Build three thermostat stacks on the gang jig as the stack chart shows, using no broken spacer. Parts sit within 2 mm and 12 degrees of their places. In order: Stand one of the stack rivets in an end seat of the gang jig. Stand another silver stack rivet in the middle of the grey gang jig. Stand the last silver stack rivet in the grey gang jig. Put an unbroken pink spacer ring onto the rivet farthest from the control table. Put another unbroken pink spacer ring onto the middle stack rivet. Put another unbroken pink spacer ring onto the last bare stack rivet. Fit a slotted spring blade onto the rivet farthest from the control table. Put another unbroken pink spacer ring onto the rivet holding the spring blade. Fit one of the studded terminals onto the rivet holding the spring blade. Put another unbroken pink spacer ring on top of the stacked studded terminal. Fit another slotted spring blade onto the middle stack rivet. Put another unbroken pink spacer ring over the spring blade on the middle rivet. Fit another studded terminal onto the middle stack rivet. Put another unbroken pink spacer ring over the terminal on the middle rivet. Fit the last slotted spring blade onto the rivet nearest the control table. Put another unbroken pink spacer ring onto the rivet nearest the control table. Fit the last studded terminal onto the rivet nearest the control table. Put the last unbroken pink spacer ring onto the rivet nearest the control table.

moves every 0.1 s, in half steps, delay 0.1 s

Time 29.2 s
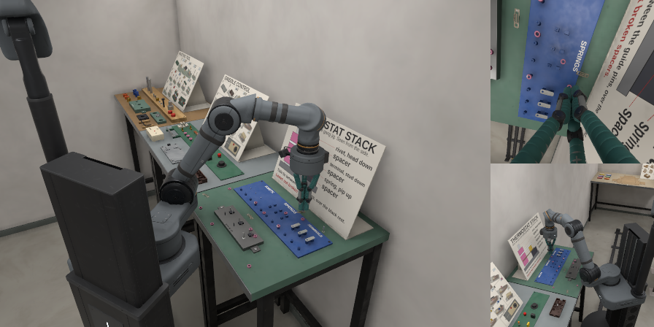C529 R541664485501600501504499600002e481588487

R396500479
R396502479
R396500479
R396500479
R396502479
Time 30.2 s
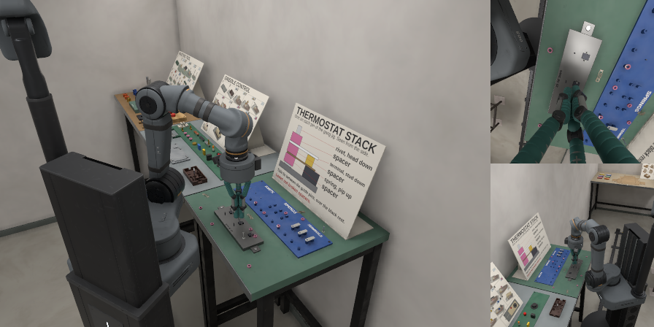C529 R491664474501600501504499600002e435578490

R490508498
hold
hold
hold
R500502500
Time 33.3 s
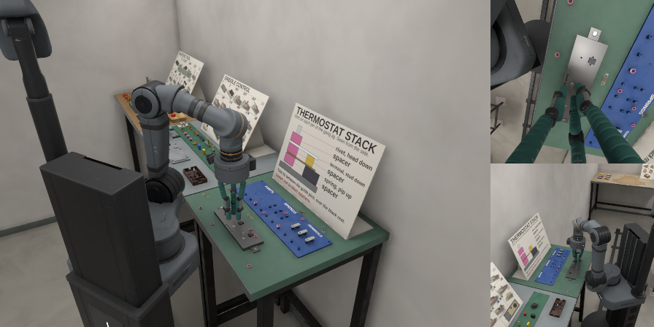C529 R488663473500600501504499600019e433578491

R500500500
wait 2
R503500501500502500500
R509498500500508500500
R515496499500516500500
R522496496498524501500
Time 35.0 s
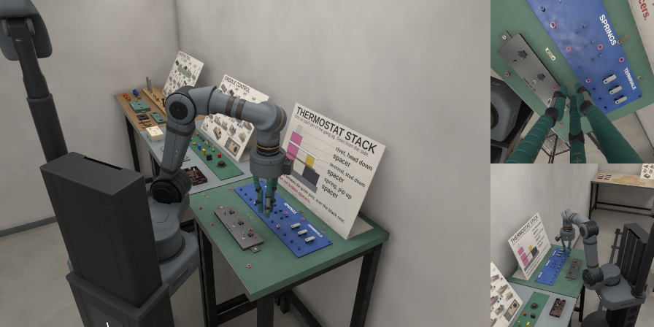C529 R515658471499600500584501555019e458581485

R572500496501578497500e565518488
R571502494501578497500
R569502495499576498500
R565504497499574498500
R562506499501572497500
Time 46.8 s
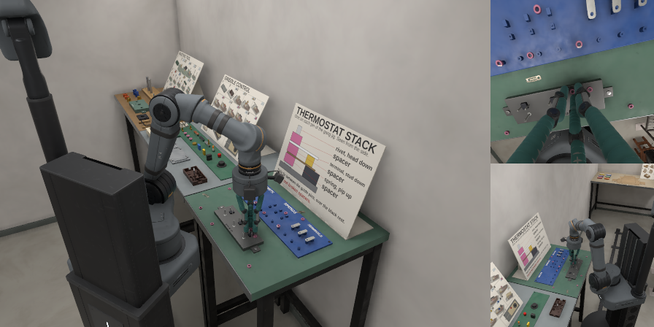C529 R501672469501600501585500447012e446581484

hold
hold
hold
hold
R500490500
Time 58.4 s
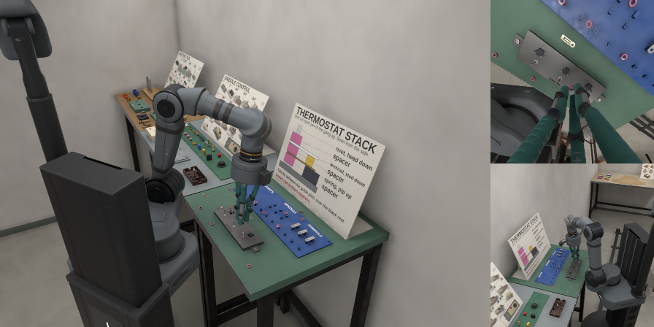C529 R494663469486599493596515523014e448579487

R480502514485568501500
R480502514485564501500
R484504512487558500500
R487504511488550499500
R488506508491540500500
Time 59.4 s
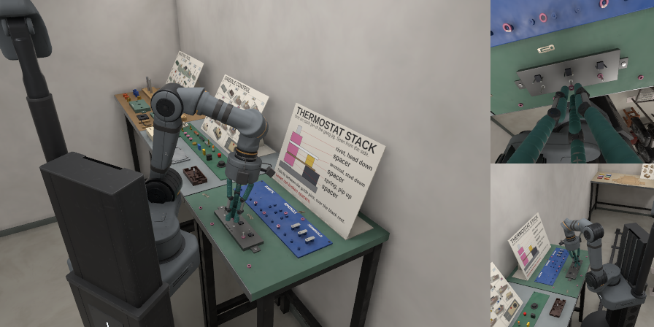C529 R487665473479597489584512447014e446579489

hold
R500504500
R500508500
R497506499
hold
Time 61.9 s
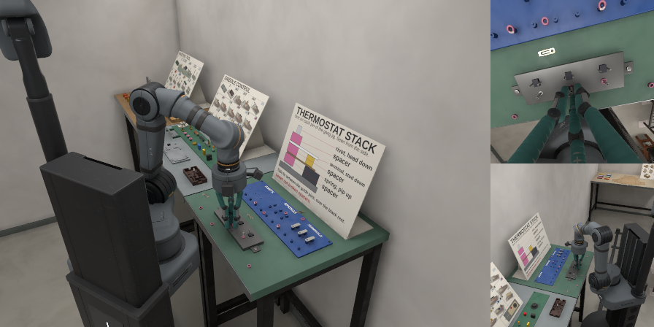C529 R486672473501600501585499447014e432578488

hold
hold
R500500500500500500510
R500500500500500500505
hold
hold
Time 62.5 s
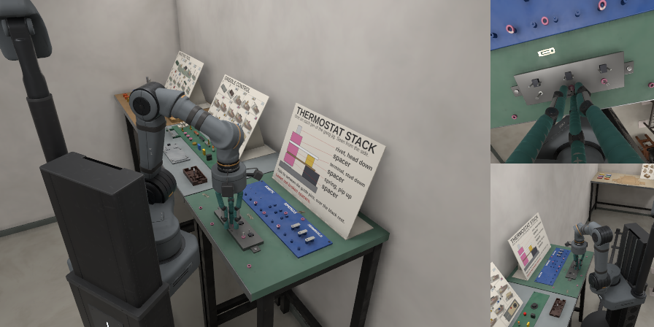C529 R486672473501600501585499447019e432578488

R500496500
R500480500
R500464500500496500500
R491466504500474500500
R483476506500452500500
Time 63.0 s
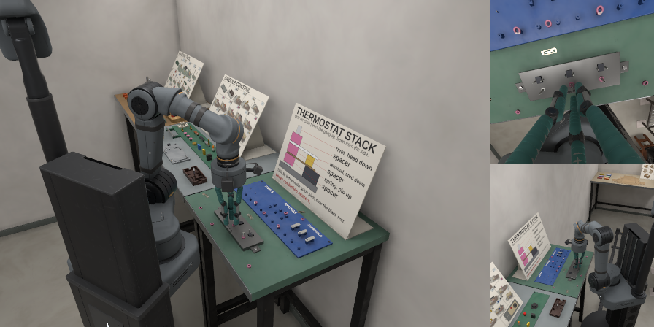C529 R486667473501600501587499450019e431578489

R478488509500438500500
R478494509498432501500
R476498510498430501500
R476500510500430500500
R476502510501430502500
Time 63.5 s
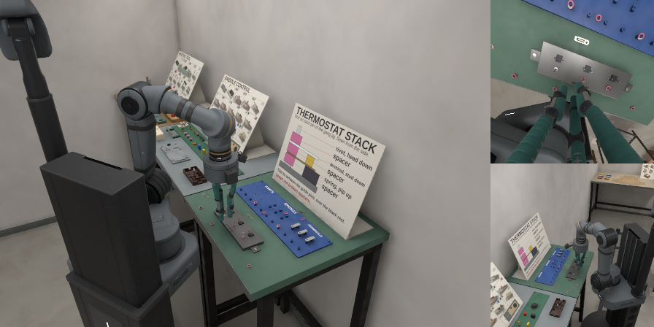C529 R480664475502600501600498507019e424578489

R476502510499430503500e478500486
R478504509498434501500e477500485
R479506508500436500500e479500488
R483510506500446500500e484500490
R486514507501456502500
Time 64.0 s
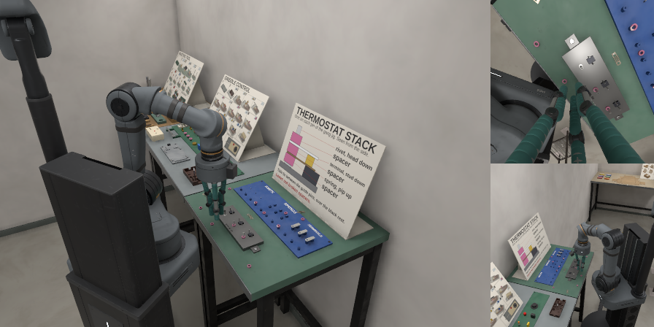C529 R474665477501600501577499564019e418578486

R488516503500468500500
R493518504500478500500
R496512502
hold
R500500500500500500500
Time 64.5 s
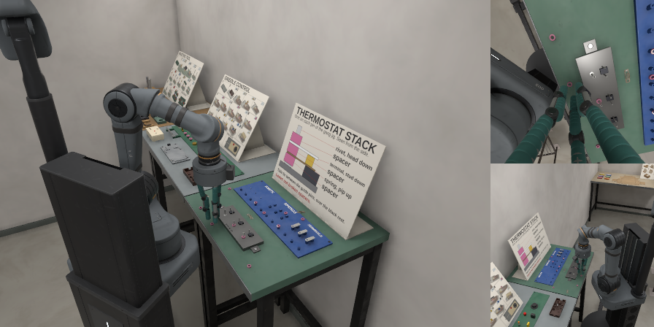C529 R472669478500600501561499579019e416578484

hold
R500502500
R496508502500494500500
R493514504500486500500
R492520506500486500500
R494522505500488500500
R497520504
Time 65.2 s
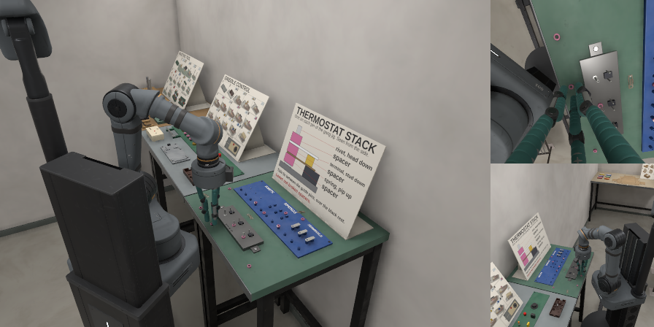C529 R471671479500600501556499583019e416578484

R498516501
hold
hold
hold
R500500500500500500481
hold
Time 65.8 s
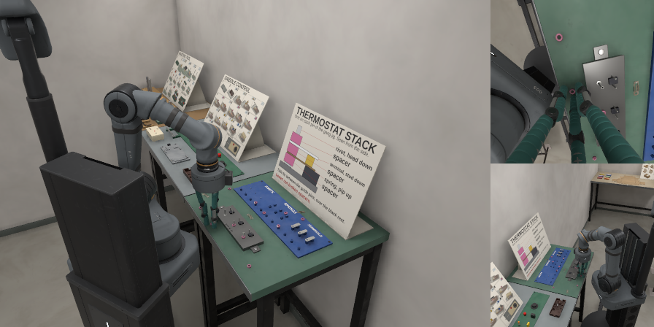C529 R470675479500600501553499585019e416578484

hold
hold
hold
hold
hold
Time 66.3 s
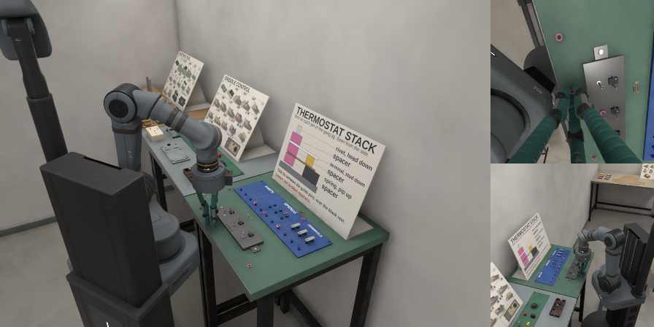C529 R470675479500600501553499585010e416578484

hold
R500490500
R500470500
R505456502499494503500
R513452509496482506500
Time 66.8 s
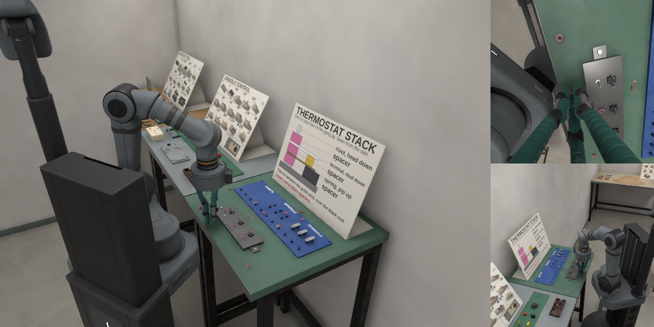C529 R470672479500600501553499585010e415578484

R520460515495474512500
R522476518494472514500
R522490518496472515500
R522498518498470514500
R522500518498470514500
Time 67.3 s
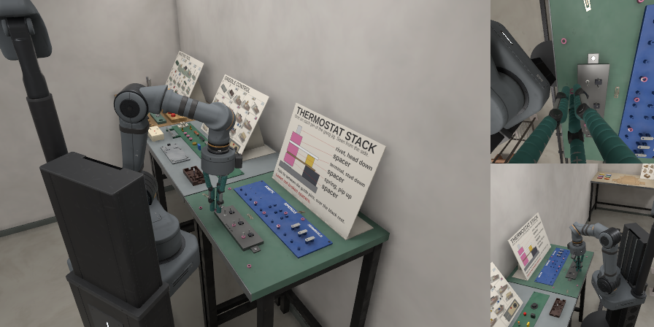C529 R475663483491599496533507594010e424578485

R519502517498472514500
R519504515499474512500
R518506514499478512500
R514508511500484509500
R510514506501488506500
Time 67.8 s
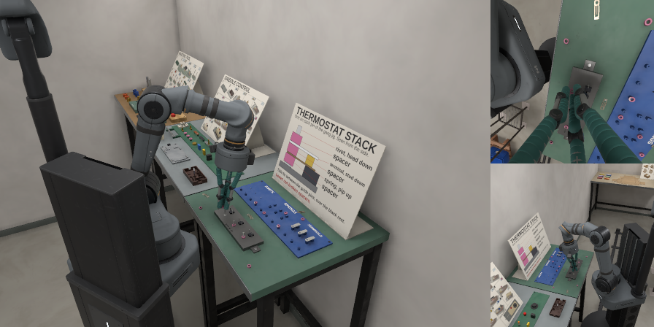C529 R480664487480598490508511599009e437581489

R504512503
R501506502
hold
hold
R500504500
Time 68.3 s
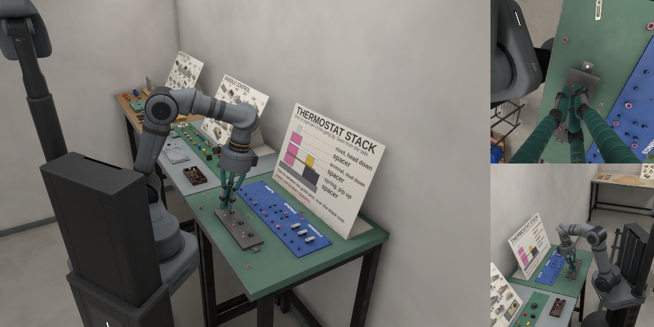C529 R481666488478597490502511599009e440582489

R499506498
R497504499
R495502498
hold
R496502497
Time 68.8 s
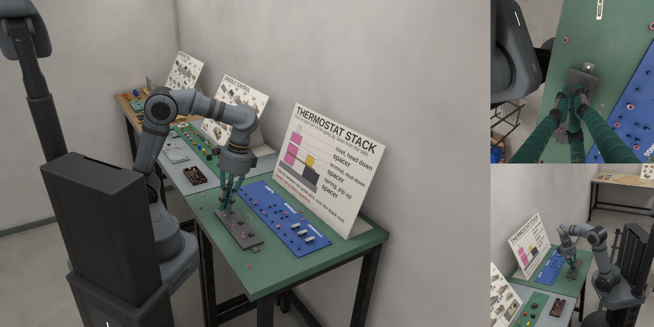C529 R481667488478597490502511599009e440582489

R496502497505498491500
R496502497509500482500
R496500497511500477500
R497500499511500477500
R499502498509500482500
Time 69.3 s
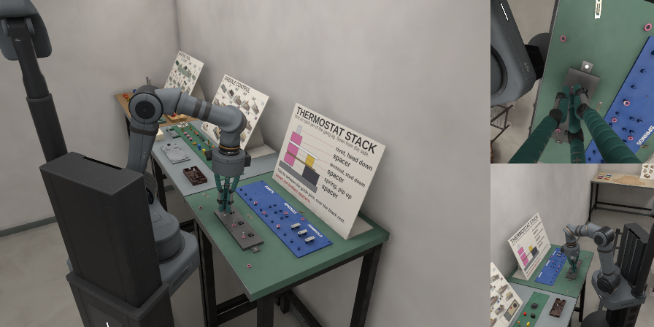C529 R480668488492600497503503600009e431580486

R500502500505500488500
R502502499504500494500
R500502500501500497500
R500500500
hold
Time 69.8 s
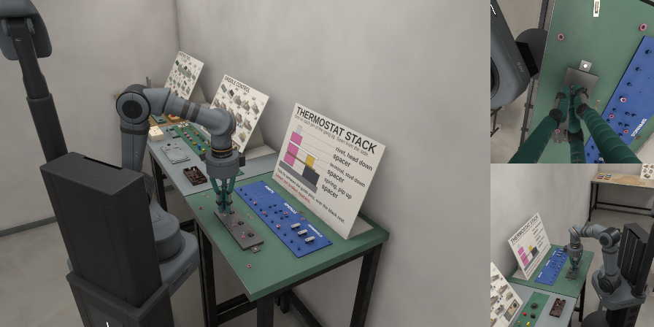C529 R480668488500600501503499600009e424579484

hold
R500506500
R500512500
R498514501e504498509
R498514501e503498512
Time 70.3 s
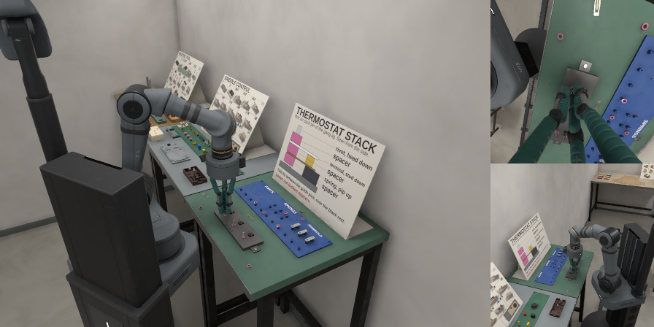C529 R480669488500600501503499600009e424579484

R500512500
R500508500
hold
hold
R500500500
hold
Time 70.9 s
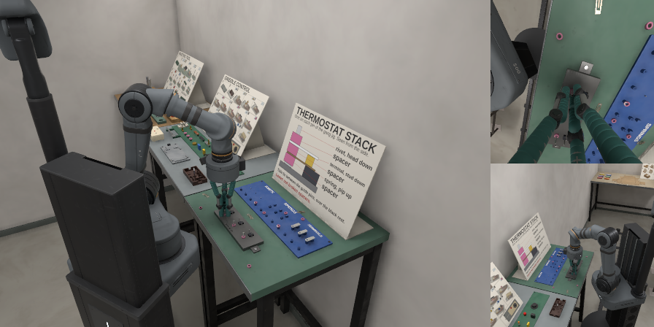C529 R480672488500600501503499600009e425579486

R500500500500500500510
R500500500500500500509
hold
hold
R500496500
R500478500
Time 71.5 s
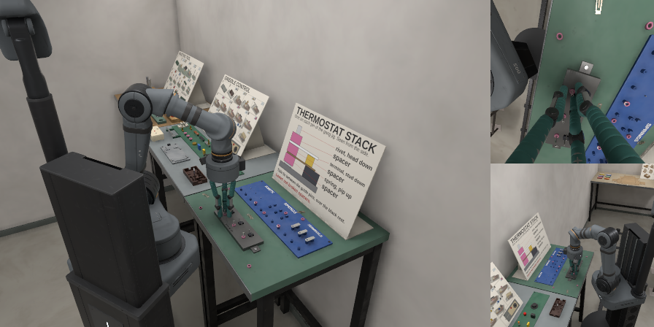C529 R480672488500600501503499600019e425579486

R507460501
R539458503503500496500
R576466505506500490500
R598482506507500488500
R605492506508500485500
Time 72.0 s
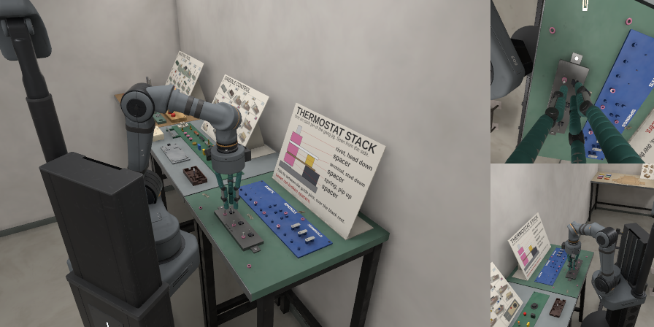C529 R488663488503600503503497600019e428579487

R608498507507500483500
R608500507509500482500
R608500507509500482500
R610500507509500482500
R610502507507500483500
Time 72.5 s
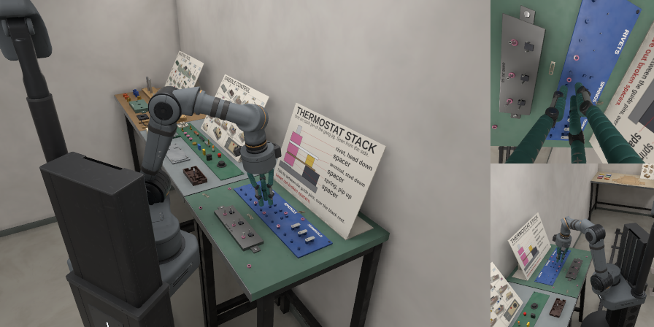C529 R513662490515598509502490599019e446582487

R607504506507500483500
R592510506508500485500
R574518506507500488500
R548524503504500489500e526522494
R526524503
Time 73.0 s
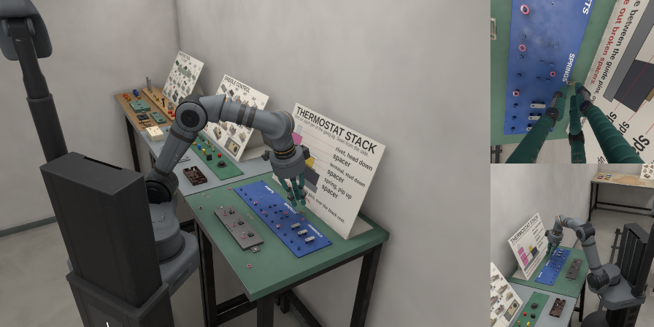C529 R541664492527595516501483599019e463587486

R510516502
R504506500501500497500
hold
hold
R498500501500500500481
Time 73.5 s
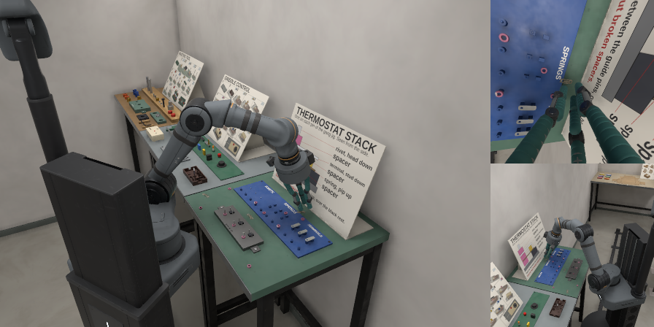C529 R545668492530594517500482598019e465589486

hold
hold
hold
hold
hold
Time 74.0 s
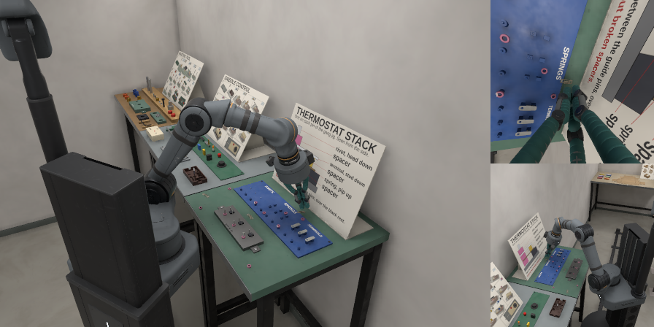C529 R545668492530594517500482598002e465589486

R500502500
R497508504
R492514506
R492518506
R494520505
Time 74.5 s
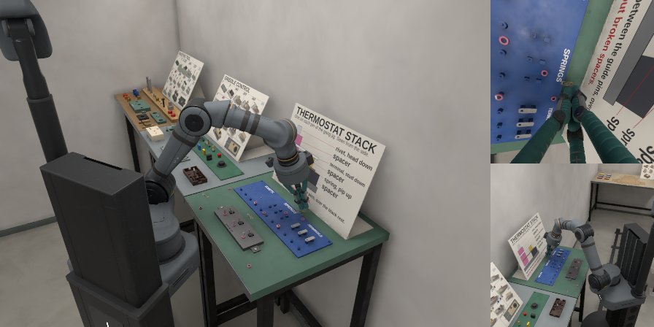C529 R544669493530594517500482598002e464589486

R496518502
R498514501
R496506497
R494504496
R494504496
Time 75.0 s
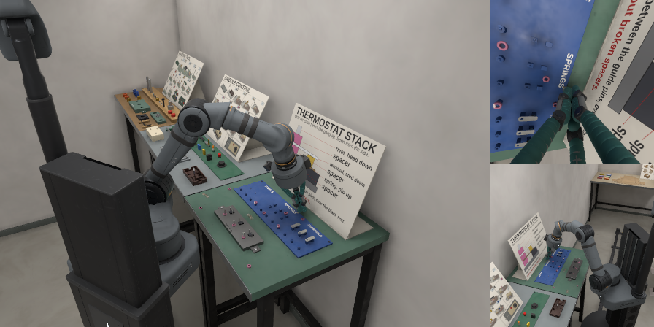C529 R543673493530594517500482598002e464590486

R495502498
R497488499499498503500
R500472500496494502500
R503476501
R501490502
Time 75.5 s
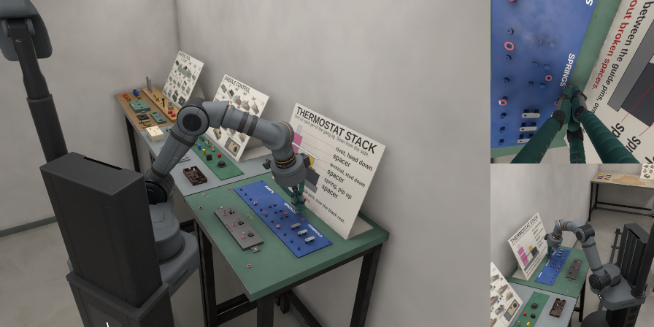C529 R542671493529594517499483598002e463589486

hold
hold
R502498499496490502500
R505498502491476504500
R511498504484462508500
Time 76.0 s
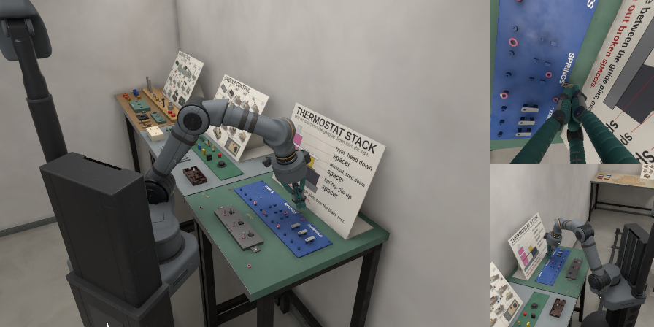C529 R543668493528595516492486599002e464589486

R511500504478452511500
R511500504478446511500
R512500503479442512500
R512502503483442515500
R511504504485446514500
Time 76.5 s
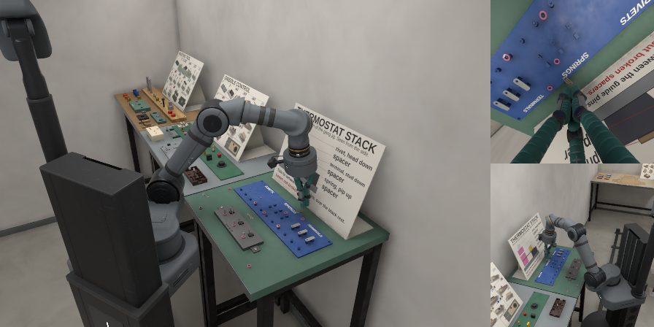C529 R545668494514599508453499588002e476591489

R509504505488452512500
R506504504492460511500
R505508502495472509500
R504510500496480506500
R503506501
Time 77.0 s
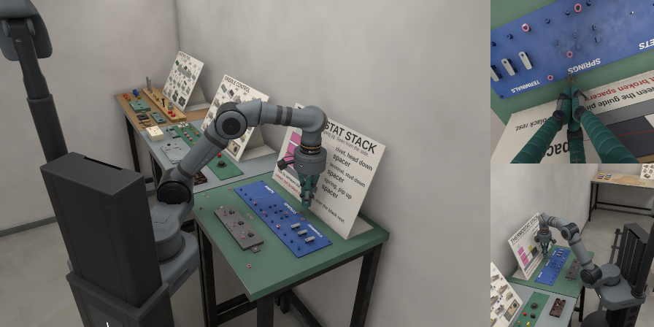C529 R547670495500600501421500561002e488594491

hold
R500500500500500500500
hold
hold
R496502497497498495500
R493502495491496486500
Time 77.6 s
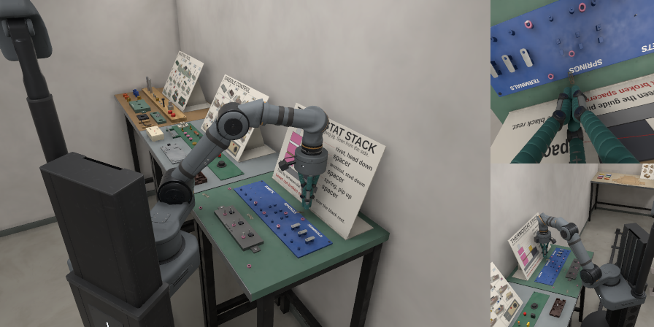C529 R548670495500600500419500559002e489595492

R487500491488496479500
R486500489484494477500
R486502489482494477500
R488502488482494477500
R488502490486496480500e444496505
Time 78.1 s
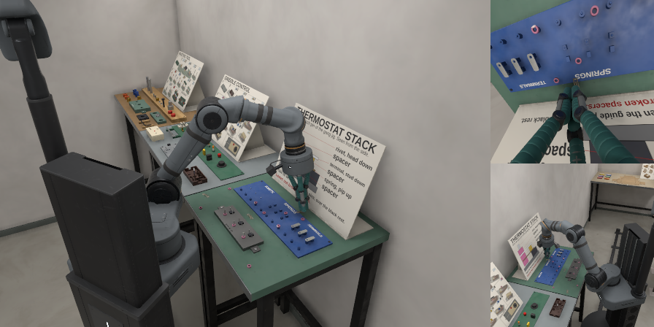C529 R544671492519597489419522553002e474591494

R489506492489496486500e457502503
R496510495494498492500
R498512496
R491510495
R482506491
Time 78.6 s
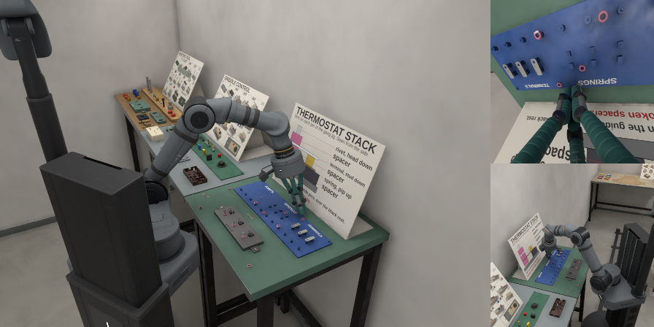C529 R543673490529594483420534550002e465591495

R477504489498500501500
R480504490
R488506495
R495502498
R497490499503504501500
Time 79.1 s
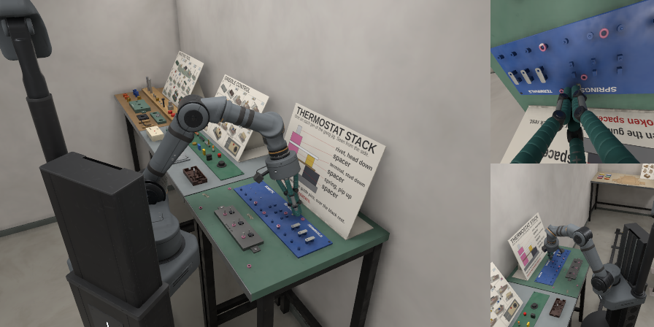C529 R539673488529594482420534550002e461589494

R500476500504508500500
R500478500
hold
hold
hold
R500498500504514500500
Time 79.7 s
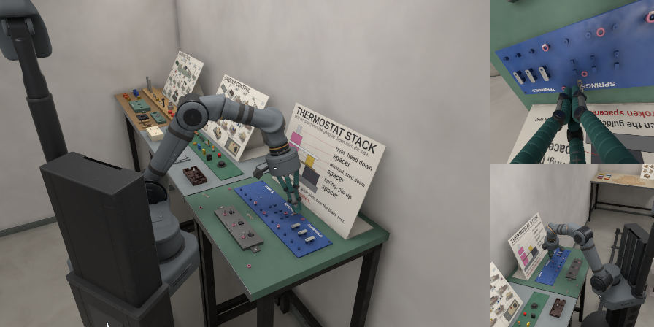C529 R539669488529594483422533553002e460588494

R502498499511528499500
R504498500515542499500
R504498500520554499500
R504498500521562498500
R504498500521566498500
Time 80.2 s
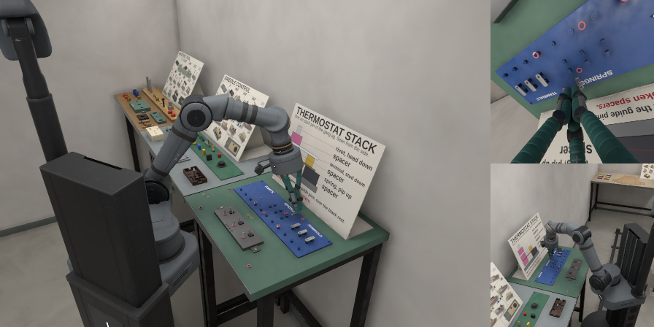C529 R539669488524596485442527577002e464589493

R503498501521568501500
R504498500521568501500
R504500500519568502500
R504500498517568503500
R504498500515568504500e526514494
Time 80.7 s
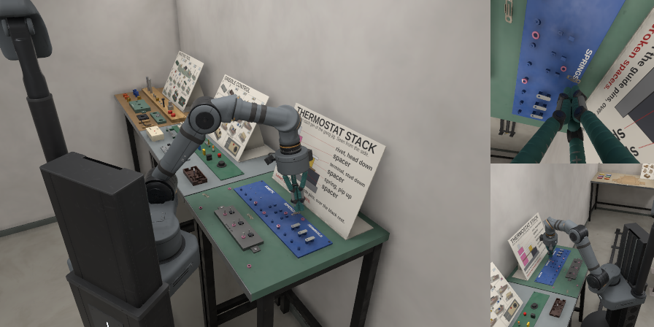C529 R540668489517598490493511599002e470590492

R504498500515568504500
R504500500513570505500
R504500500512570505500
R504500500510568506500
R504500500510562506500
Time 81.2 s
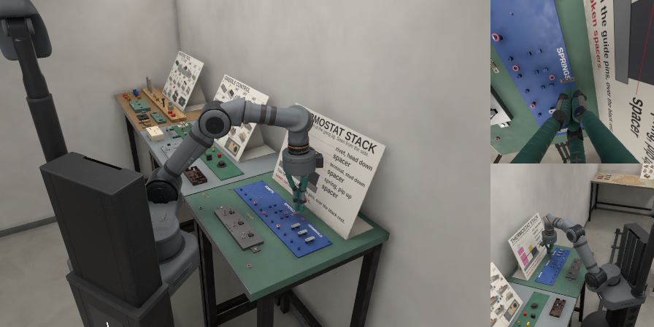C529 R541668488508600496554499584002e478593491

R504500500507554505500
R503500501504546505500
R502500499504534503500
R500500500504524503500
hold
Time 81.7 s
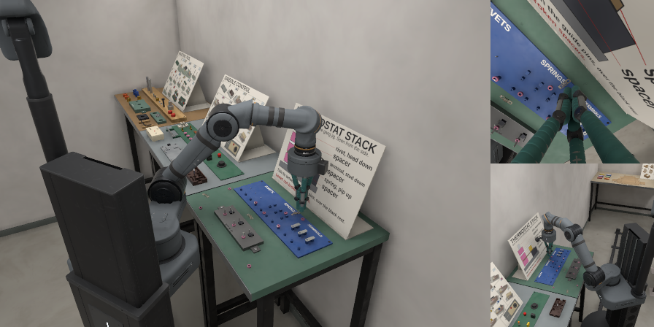C529 R542668489501600500589499545002e483595489

hold
R501502502500500500500
hold
R500500500
R500498500500500500517
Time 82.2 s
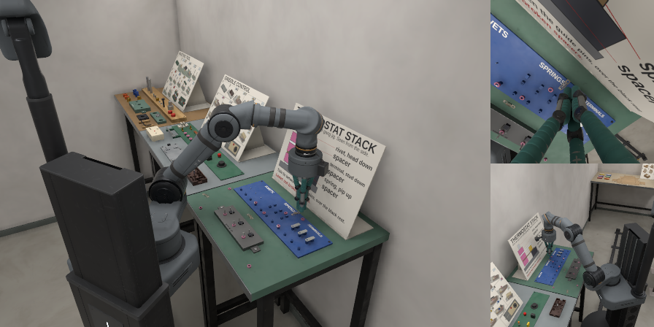C529 R542668489500600501592499540002e483595489

hold
hold
hold
hold
hold
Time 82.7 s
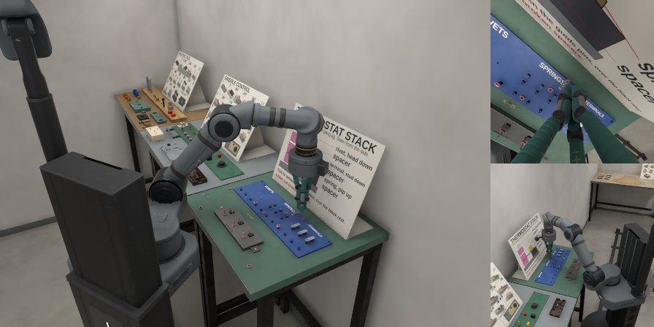C529 R542668489500600501592499540003e483595489

hold
hold
R500502500
R496508506
R491516513500498500500
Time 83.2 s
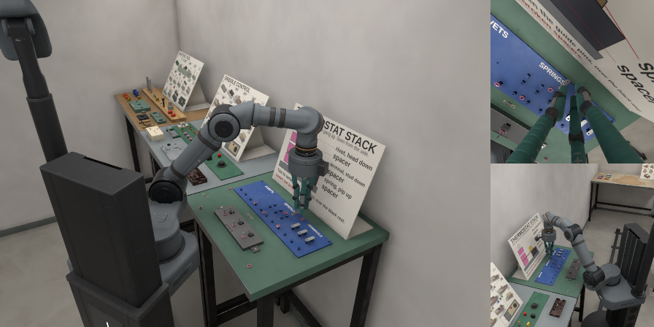C529 R542668489500600501592499540019e483595489

R490520516
R492520515
R495518509
R499514503
R502508499
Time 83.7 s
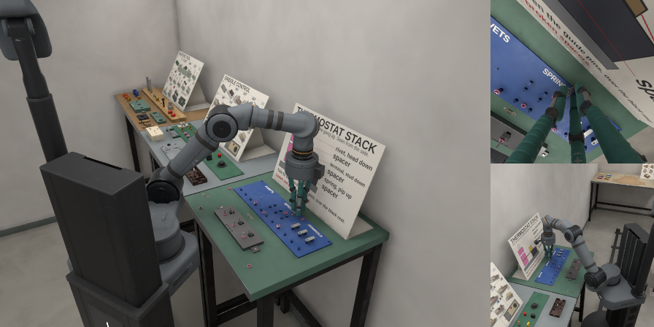C529 R540673492500600501591499541019e482596491

R500502500500494500500
R499502503500470500500e500504500
R497502504500444500500
R498502505500430500500
R500502504500426500500
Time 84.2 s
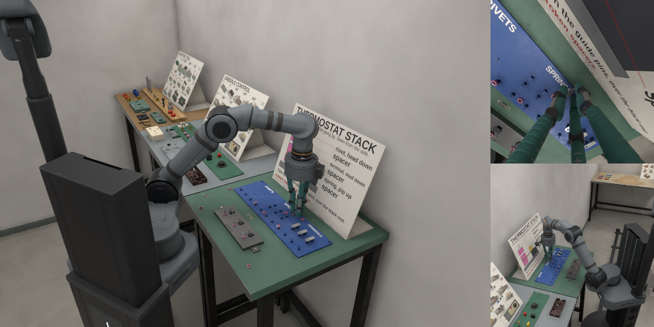C529 R540673492500600501581500558019e481597491

R497502504500426500500
R497502504502426499500
R495502503500428500500
R495502503500428500500
R495502503500428500500e496500502
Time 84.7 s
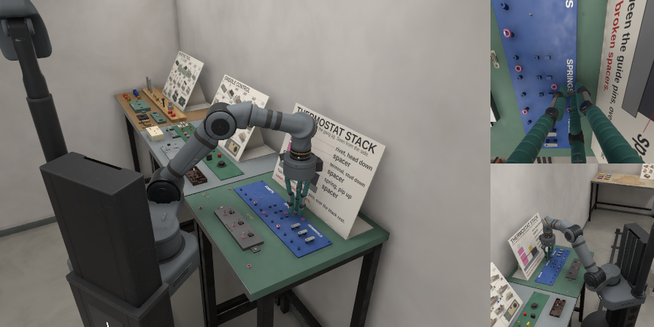C529 R539673493500600501533499594019e480594491

R496502500500428500500
R495502498500428500500
R496502497500428500500
R496502497500428500500
R496502497500428500500
